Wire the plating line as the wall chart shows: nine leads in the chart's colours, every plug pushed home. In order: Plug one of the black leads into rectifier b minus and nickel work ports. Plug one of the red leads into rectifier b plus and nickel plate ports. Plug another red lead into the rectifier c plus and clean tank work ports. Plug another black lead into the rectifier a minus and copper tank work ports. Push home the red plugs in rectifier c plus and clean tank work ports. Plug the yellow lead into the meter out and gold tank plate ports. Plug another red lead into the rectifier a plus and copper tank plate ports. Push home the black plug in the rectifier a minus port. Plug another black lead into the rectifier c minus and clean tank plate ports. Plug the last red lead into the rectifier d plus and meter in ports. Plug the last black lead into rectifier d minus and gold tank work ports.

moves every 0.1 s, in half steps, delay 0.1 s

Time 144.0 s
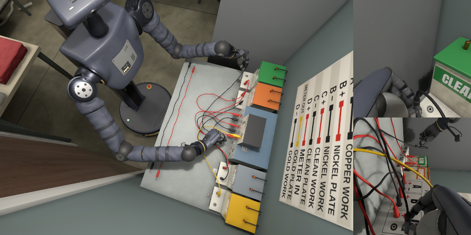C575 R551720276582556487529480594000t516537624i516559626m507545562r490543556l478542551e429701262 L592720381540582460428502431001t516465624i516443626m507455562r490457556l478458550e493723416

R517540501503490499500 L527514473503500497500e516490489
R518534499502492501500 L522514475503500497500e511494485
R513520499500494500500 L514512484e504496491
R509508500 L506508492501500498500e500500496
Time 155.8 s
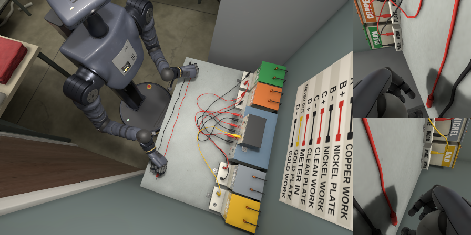C575 R464732235474558423595500468012t515528624i515566625m506544574r490540566l478539560e383731302 L516733389527558577405500533012t515472624i515434625m507456574r490460566l478460559e454734427

R496532489499502502500 L505532513
R496530494 L505530509
R499524497t500504500i500497500 L501524503t500496500i500503500l501501501
R500514500t500505500i500496500 L499516502
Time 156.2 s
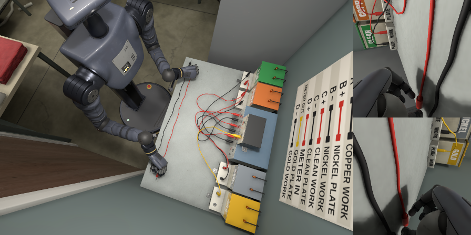C575 R463739233473558423594501467011t515529624i515565625m506544574r490540566l478539560e382731303 L517739391526558577405500533011t515471624i515434625m507456574r490460566l478461559e452733432

R500508500t500505500i500496500 L500508500t500496500i500503500
R500504500t500505500i500495500 Lt500496500i500504500
R500504500t500505500i500495500 Lt501496500
Rt501505500i501494500 Lt501496500i501504500
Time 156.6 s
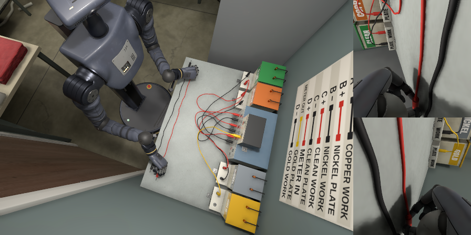C575 R463740233473557423594500467003t515535625i515562626m506544574r490540566l478539560e381731303 L517740391527557577405500533004t515466624i515437626m507456574r490460566l479461560e451733432

Rt500505500i501493500 Lt501496500i501505500
Rt501506498i502492498m500500499 L499502502502500501500t501496500i501506500
Rt502516494i503482493m500500497r500501498l501501498 Lt500495500i501507500
Rt503526488i505473487r500500497 L500504500t500494498i501508497m500500499
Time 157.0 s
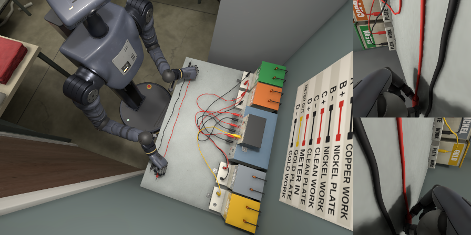C575 R463740233473557423594500467000t515537625i515560626m506544573r490540565l479539559e381731304 L517740391527557578406500533001t515464625i515439627m507456574r490460566l479461560e451733432

Rt504527487i506471485m500500497r500500497l501500497 Lt502484494i503518493m500500497r500500497l500499498
Rt503527488i506470486m500500497r500500497l500500497 L500502500t503474488i505527487l501500497
R499498502m500500497r500500497 L498496499t504474487i506529486m500500497r500500497l501500497
R500490504m500500497r500500497l500500498 L498488495t503474488i506530486m500500497r500500497l501499497
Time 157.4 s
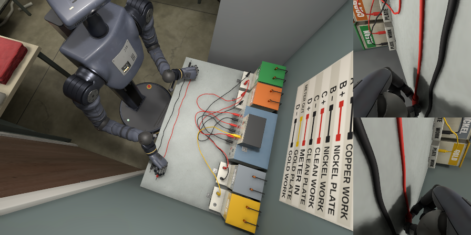C575 R463740233473558423594500467000t515538624i516559626m506544570r490540561l479540556e381731303 L517740391527557578405500533000t515461624i516440626m507456571r490460563l479461557e451733432

R508474508500496500500t503524490i505474488m500500497r500500497l501501498 L500474489500502500500t503477490i505526488m500500497r500500497l501500498
R518460510501492498500t502516494i503482493m500500497l501501498 L506460481500506500500t502485495i503518494m500500497r500500497l500500498
R531454514501486498500t502513496i503485495m500500497r500501497l500501498 L514454469500514500500t501488496i502514495m500500497r500500497l500500498
R544454515501480498500m500500497l500500498 L523452458500520500500m500500497l500500498e538500473
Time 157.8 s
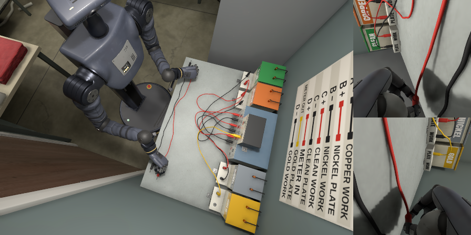C575 R467732235478558422596500473000t515537624i516559626m507545566r490540558l479541553e384731301 L518732387531557576407500538000t515463624i516440626m507456568r490460560l479460554e455734427

R556454518502474496500m500500497l500501498 L531454450500526500500m500500497r500499497l500499498e544498474
R562456518502470495500r499501499 L537456446500532500500m500500497l500499498e544498474
R564458524502468495500 L535456441500534500500e543498471
R561458525502466495500 L531456439500534500500t502485495i503515495m500499498r500499499l500499499e544494469
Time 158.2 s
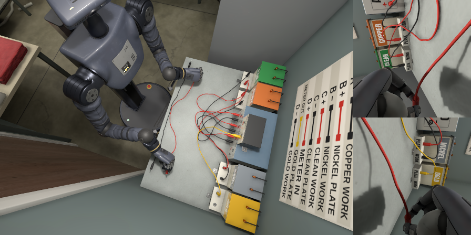C575 R479724239494559420600497491000t515537625i517559626m507545563r490541557l479541551e388730295 L525724377545557569416499554000t515463624i516441626m507456564r490459557l478459552e462734423

R560458528504466495500r500502499 L529458438500532500500t502486495i502514495
R557458529503466497500t502517494i502483493 L527458438498532499500t502485495i502515495r499498499
R555456533502466496500t502514495i501485495 L523456438497534501500t502482493i503518493
R553456534502466495500t503517494i502483494 L520456439500534500500t502485495i503515495
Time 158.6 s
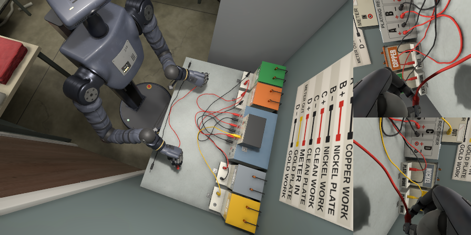C575 R494714246519561423598494519000t515537625i516559626m507545563r490543556l479542551e396726283 L533713361562557554434499575000t515463624i516440626m507455563r490457556l478459551e473732413

R549456537502466495500t502514495i502486495 L516458439500534500500t502483493i503518493
R549456539502466495500t502517494i503483493 L514458438500534500500t502480492i503521491
R551462538502466495500t502520493i503480492 L515458435498534499500t503477491i504523490e547478472
R553472534504466495500t503522491i504477490 L519460432498534499500t503475489i505526488e572468486
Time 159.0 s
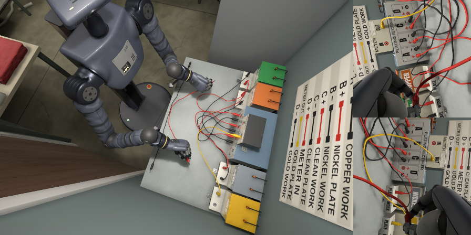C575 R506705255539561431590490543000t515537625i516559626m507545563r490543556l479542551e402721276 L537704346574557537455500590000t515462624i516441626m507455563r490457556l478459551e482728406

R562490529504466495500t503525489i504475489 L527466429500536500500t504472487i506528487e595454498
R569506521502464495500t503528488i505473488 L535470424499536502500e604442506
R573520517502462495500t504528487i506472487e527484483 L543474423499536502500e599434508
R575528513502462495500i506471486 L543476421499538502500t504473488e572444501
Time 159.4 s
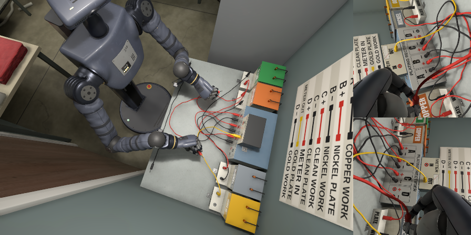C575 R521705261558560445575487565000t515538624i516559626m507545563r490543556l479542551e409717271 L544697329581557517481499598000t515462624i516441626m507455563r490457556l478459551e503716406

R572532514502462495500 L541476422497538501500e547456488
R569532513502462495500 L536476422497538501500e535462480
R564532513502462495500 L535476424498538499500e531462479
R560530513502462495500 L532476427498538499500e529462478
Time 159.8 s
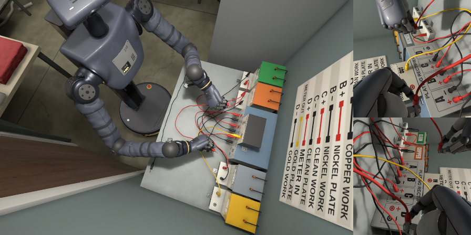C575 R537712264573559465553483583000t516538624i516559626m507545563r490543556l479542551e417712267 L552691311582557494508499600000t515462624i516441626m507455563r490457556l478459551e511707402

R552528512504466495500 L527478438500534500500e524464480
R541522511504472495500t503525489i505474488m500501499 L522480449499530502500e521466483
R527514508502480496500t501516494i503482493 L514486463497522501500e518472493
R515510506499486497500t501513496i502486495 L507492479498514499500e517480501
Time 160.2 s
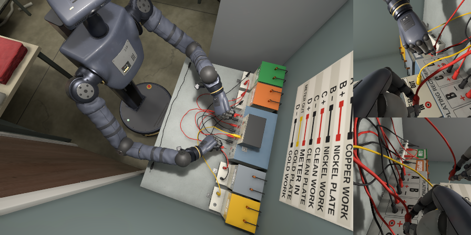C575 R547717267580557483534480592000t515537624i516559626m507545562r490543556l479542551e427709268 L557687299578557476530500596000t515462624i516441626m507455563r490457556l478459551e516699398

R505504502501494498500 L503498493t503476490i505525489e511488505
Lt502484494i503517494m500500499e504496502
R500498500500500500500 Lt502487496i502513496
hold
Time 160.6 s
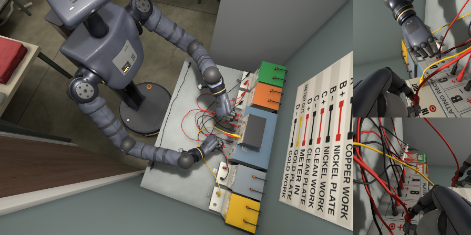C575 R547717268581556485532479593001t515537625i516559626m507545562r490543556l479542551e428709268 L557687298578557474532500595000t515463624i516440626m507455562r490457556l478459551e518698399

L500498500
hold
R500502500 L500502500
R502508501 L501508498
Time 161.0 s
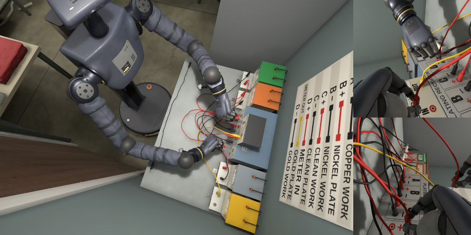C575 R547717268581557485531479593001t515537625i516559626m507545562r490543556l479542551e428709268 L558687298578557474532500595000t515463624i515440626m507455562r490457556l478459551e518698399

R504516502 L505518498501502503500
R507530503 L510532498500502504500
R512538503501498503500 L513540499500502504500
R515538505 L514538497501504503500
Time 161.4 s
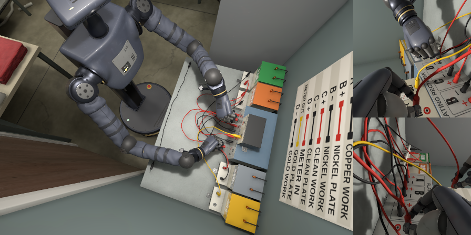C575 R549723268581557486531479593001t515537625i516559626m507545562r490543556l479542551e430710271 L559693297576559473533500594000t515463624i515440626m507455562r490457556l478459551e517700400

R516528503 L517530496501504503500
R512518499 L512518497501502503500
R508506497 L508508497
L503502499
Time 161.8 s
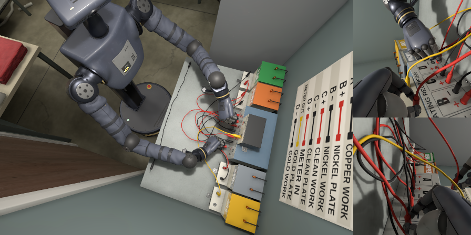C575 R552728268581557486531479593001t515537625i516559626m507545562r490543556l479542551e433709272 L562698296575560472535500594000t515463624i515440626m507455562r490457556l478459551e517700400

hold
R499500502
hold
R500500500
R503500499 L503498499
R504500500500498500500 L504498500
